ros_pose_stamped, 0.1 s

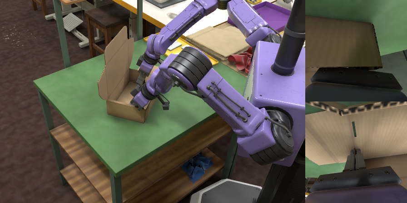R 562 -215 19, 34 0 -94, 2 100 1, 7. L 548 4 33, 62 7 -78, 6 99 14, 0. Base. Camera 226 894 884, 18 -74 -65, -96 -26 3
right_pose: {position: {x: 0.5616, y: -0.2153, z: 0.0187}, orientation: {x: 0.011, y: 0.985, z: 0.001, w: 0.173}}
right_gripper: {position: 0.0068}
left_pose: {position: {x: 0.5484, y: 0.0041, z: 0.0327}, orientation: {x: 0.051, y: 0.942, z: 0.054, w: 0.326}}
left_gripper: {position: 0.0000}
base: {forward: 0.0000, left: 0.0000, turn_left: 0.000}

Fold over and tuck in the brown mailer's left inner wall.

right_pose: {position: {x: 0.5656, y: -0.2147, z: 0.0153}, orientation: {x: 0.028, y: 0.988, z: -0.004, w: 0.153}}
right_gripper: {position: 0.0000}
left_pose: {position: {x: 0.5529, y: 0.0080, z: 0.0168}, orientation: {x: 0.051, y: 0.944, z: 0.057, w: 0.322}}
left_gripper: {position: 0.0004}
